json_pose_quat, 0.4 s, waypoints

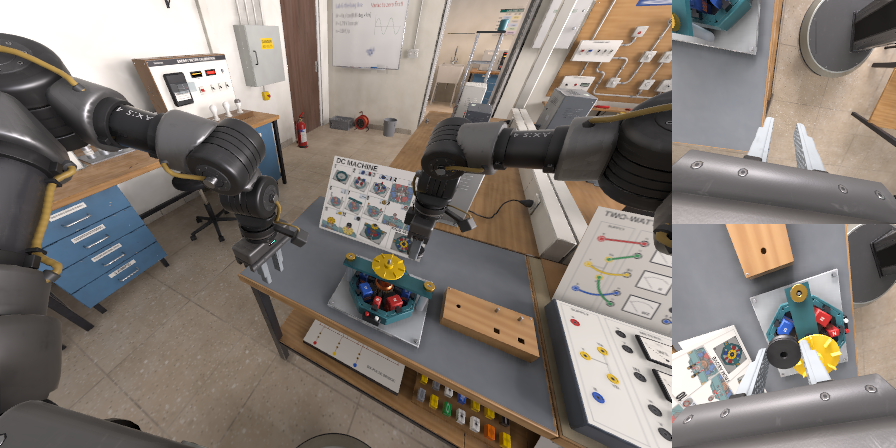R 579 -113 198, 0 0 -100, -94 34 0, 42. L 421 220 217, 0 1 -100, -94 34 0, 29. Base. Camera 134 16 631, 75 15 -65, 19 -98 0
{"right": {"position": [0.579, -0.113, 0.198], "rotation": [0.001, -0.574, 0.819, -0.002], "gripper": 0.042}, "left": {"position": [0.421, 0.220, 0.217], "rotation": [0.001, -0.576, 0.817, 0.003], "gripper": 0.029}, "base": [0.000, 0.000, 0.000]}

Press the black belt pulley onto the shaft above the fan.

{"right": {"position": [0.553, -0.055, 0.208], "rotation": [0.000, -0.574, 0.819, 0.000], "gripper": 0.032}, "left": {"position": [0.421, 0.221, 0.217]}}
